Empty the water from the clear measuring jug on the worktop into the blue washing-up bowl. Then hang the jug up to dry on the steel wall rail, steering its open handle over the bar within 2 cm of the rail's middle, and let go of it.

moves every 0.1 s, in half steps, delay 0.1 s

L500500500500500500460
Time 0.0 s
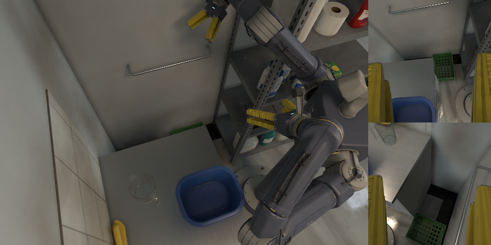C561 R518714489438556445439509579110e573660440 L569686366468560573594509534110e555708268

L496504500500498500460
L488510500500496500460
L474520500502490500500
L460532500502484502460
L448546502502476502460
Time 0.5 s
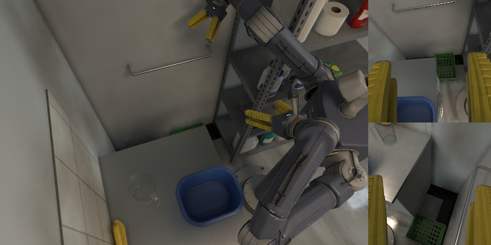C561 R518714489438556445439509579110e573660440 L564690366463559571591509540082e555711266

L436556500504470502460
L430560500504466502471
L430560498504462502500
L434558496504460502500
L436558494506460502500
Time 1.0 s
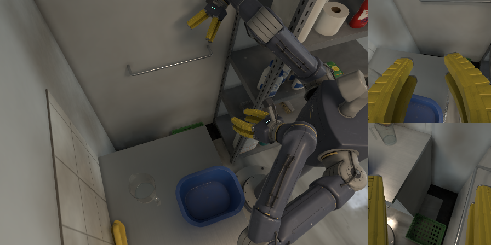C561 R518714489438556445439509579110e573660440 L549703366444557560577509563041e555716263

L438558494506460504500
L440558494504460504500e492510510
L442556492504460504500e492506512
L440558490504460502500e498490508
L438558488504460502500e504470504
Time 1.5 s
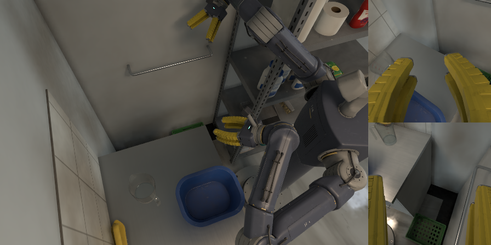C561 R518714489438556445439509579110e573660440 L532720363424553538548506587041e554720264

L440556488504460504500e508450504
L442554486506460504500e516418508
L444552486506462502500e522390516
L444550484504464500500e524378530
L442550484504462500500e518386550
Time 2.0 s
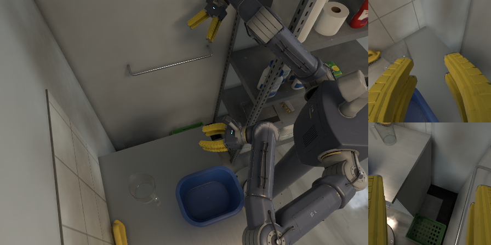C561 R518714489438556445439509579110e573660440 L518733361415550515520503598041e557705265

L438550480506460500500e508406564
L438550480506460500500e496436570
L438550478506460498500e486468568
L440548480506460498500e480484566
L440544480508460498500e480492564
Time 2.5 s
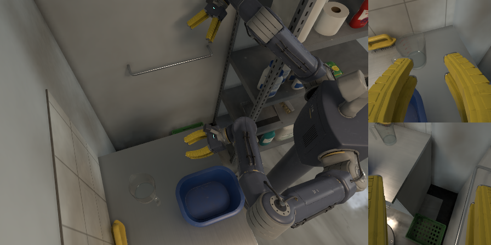C561 R518714489438556446439509579110e573660440 L503746356414550489486498599041e558686280

L442542478508460496500e480494562
L444538478506460496500e482498560
L446534478506460494500e480510554
L448530478506460494500
L452526478508460494500
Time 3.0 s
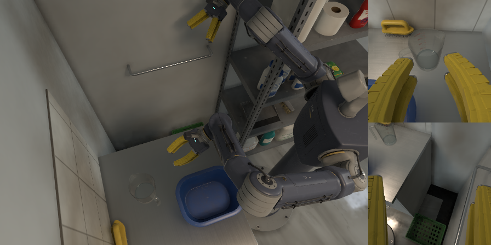C561 R518714489438556446439509579110e573660440 L487757349426555461450493586041e551687297

L456524478506462494500
L460520480506462494500
L462520478506462494500
L466518478506462496500
L470516478504462496500
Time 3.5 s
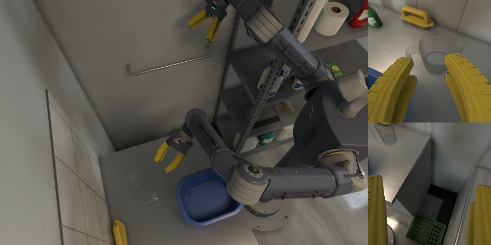C561 R518714489438556446439509579110e573660440 L477762343446562442423492564041e546695306

L474514480504462496500
L476516482504460496500
L478516482502460498500
L482516484502462500500
L482514484502462500500
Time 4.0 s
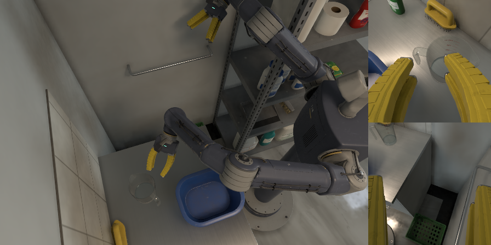C561 R518714489438556446439509579110e573660440 L471766339469565431407494536041e543700316

L484518484502462500500
L486518486502462502500
L490516488502466502500
L492512490502472502500
L492510494500478502500
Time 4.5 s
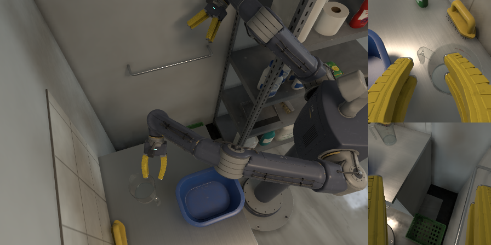C561 R518714489438556446439509579110e573660440 L467770335494567426400493502041e540712331

L494508496500486502500
L498504498500492502500
L500502498500496500500
hold
hold
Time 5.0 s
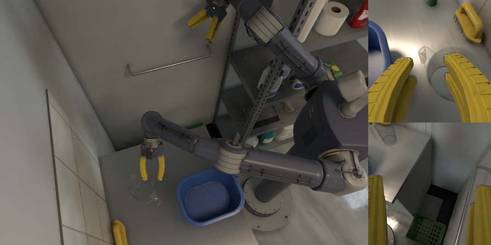C561 R518714489438556445439509579110e573660440 L467771334499567426401492494041e540715335

hold
L500508498
L500518496
L502534490
L502546486
L502558484e492538478
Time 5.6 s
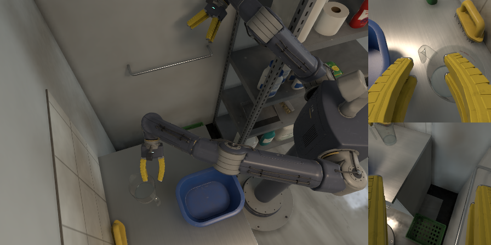C561 R518714489438556445439509579110e573660440 L467776333499567426400492494041e539719333

L502562486
L502558488
L502552490
L502542494
L500534498
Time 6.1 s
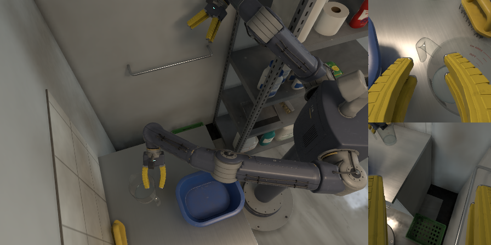C561 R518714489438556445439509579110e573660440 L467789330499567426400492494041e538727330

L500524498
L500516500
L500506498
L500502500
hold
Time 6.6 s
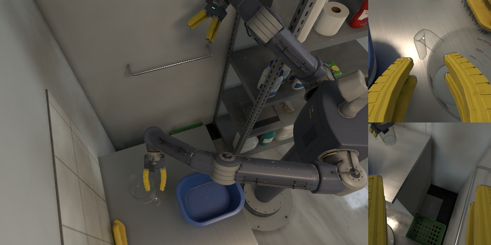C561 R518714489438556445439509579110e573660440 L468795329499567426400492494041e538730330

hold
L500500500500500500460
hold
hold
hold
hold
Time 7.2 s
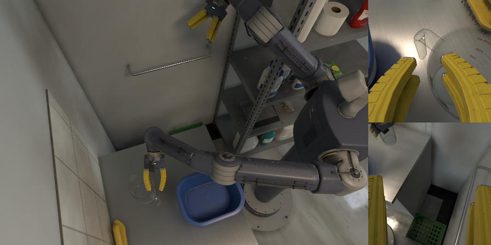C561 R518714489438556445439509579110e573660440 L468795329499567426400492494020e538730330

hold
hold
hold
hold
hold
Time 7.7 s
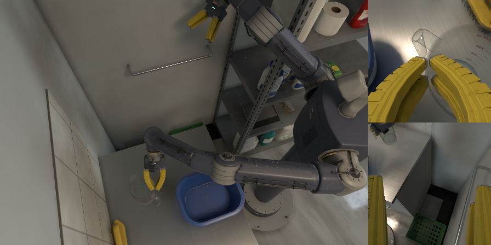C561 R518714489438556445439509579110e573660440 L468795329499567426400493494002e538731330

hold
hold
hold
hold
hold
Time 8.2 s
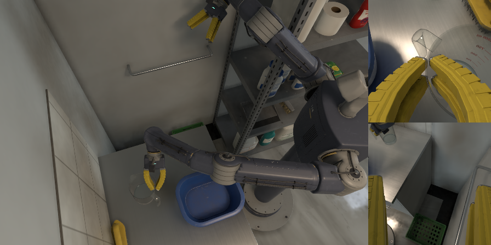C561 R518714489438556445439509579110e573660440 L468795329499567426400493494002e538731330

hold
L500494500
L500486500
L500472500
L500456502
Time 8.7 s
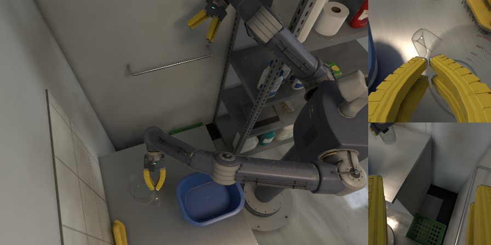C561 R518714489438556445439509579110e573660440 L468794329499567426400493494002e538730330

L498438502
L498422502500498502500
L500412500
L500408500
L500416500
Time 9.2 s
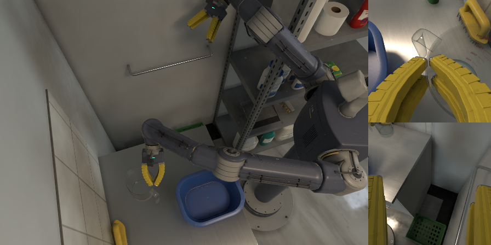C561 R518714489438556445439509579110e573660440 L468774329500567426401492493002e539716329

L500430502
L500448502
L500464500
L500478500
hold
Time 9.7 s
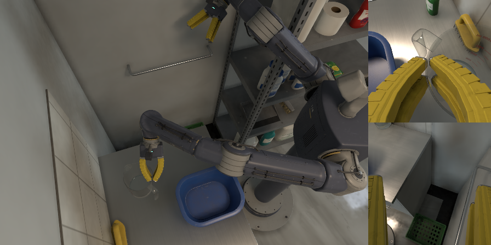C561 R518714489438556445439509579110e573660440 L468762330500567426401492493002e541708330

hold
hold
L498498496500504500500
L496498494500508500500
L494498488500514496500
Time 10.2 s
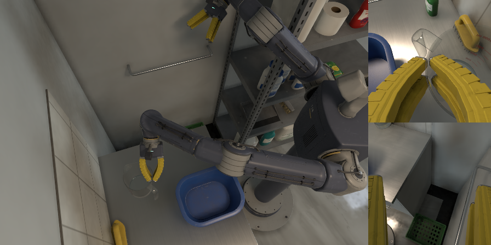C561 R518714489438556445439509579110e573660440 L467761329499567426400493495002e541708330

L494498484502520494500
L492496478502526492500
L492496476502532492500
L492498478500538492500
L494498478498540494500
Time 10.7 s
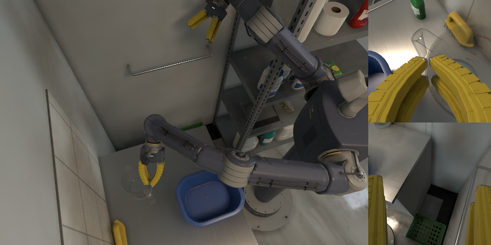C561 R518714489438556445439509579110e573660440 L466761324487568428401500517002e542704320

L494496480498538496500
L494498482496538496500e510490432
L494498484496540496500
L496496486496540496500
L496492488496540498500
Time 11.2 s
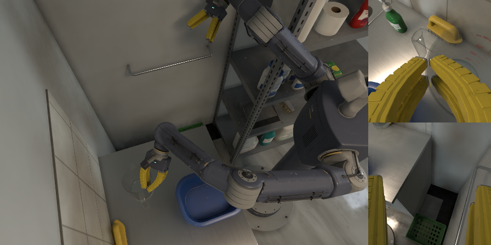C561 R518714489438556445439509579110e573660440 L464761319463567435416506553002e545699300

L496494490494538498500
L498496492494538496500
L498494494494540496500
L498492496494540498500
L498492496494540500500
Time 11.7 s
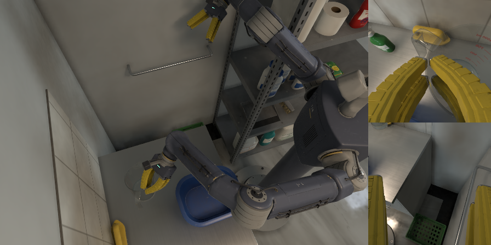C561 R518714489438556445439509579110e573660440 L463760318446565446437511577002e549698288

L498494500492540500500
L500494500492538500500
L502494502492538500500
L502492504492540500500
L504492506492540500500
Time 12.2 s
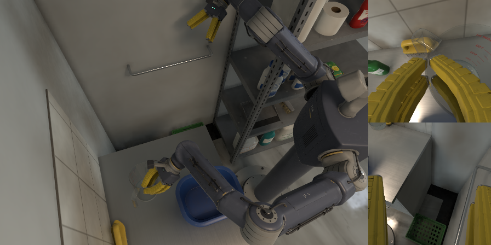C561 R518714489438556445439509579110e573660440 L463758318431562463466518592002e554697275

L506492506492538502500
L508494508492538502500
L508494508492540502500
L510492510490540504500
L512494512490540506500e526508456
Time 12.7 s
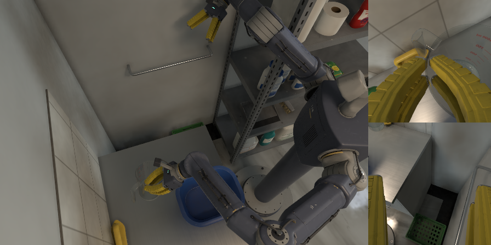C561 R518714489438556445439509579110e573660440 L465757320420558486503527596002e562700261

L512494514492538506500
L514494512492538506500
L518494512492538506500
L520494514492540508500
L520494516492540508500
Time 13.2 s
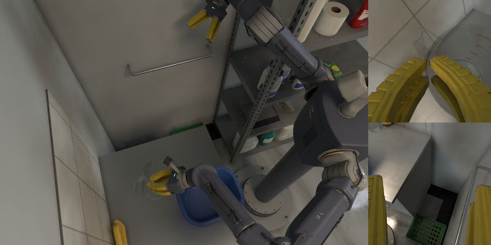C561 R518714489438556445439509579110e573660440 L468755323416554507530535589002e567702253

L522496514492538510500e528510464
L526496514492538510500e530508466
L528494516492538512500
L530496516494538512500
L528496514494536512500e526530466
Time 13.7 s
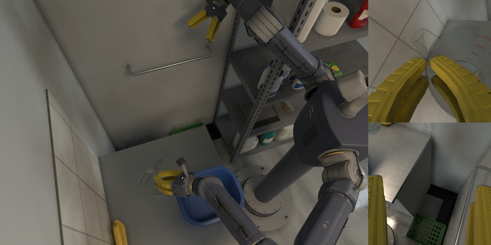C561 R518714489438556445439509579110e573660440 L475754328418547534555547569002e576707242

L518498508498524506500e518526476
L508498502500510502500
hold
hold
L514498506498514506500
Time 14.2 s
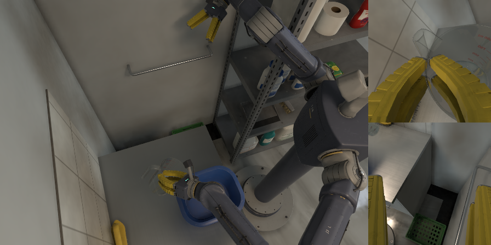C561 R518714489438556445439509579110e573660440 L478754329421545542561549562002e578710239

L528498512496530510500e520514478
L538498512498538514500e528518472
L540498512498538516500
L542498512498538516500
L544500512500538516500
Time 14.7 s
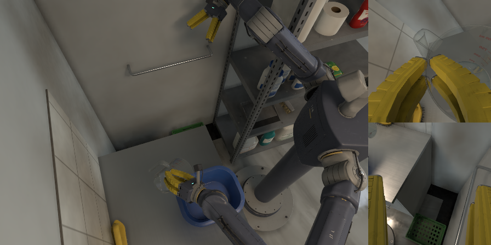C561 R517714489438556445439509579110e573660440 L485754332430538560569558544002e583713234

L544500508500536516500
L544502506502536518500
L546502506502534520500
L544504504502530520500e514512486
L540506500504522522500e516540478
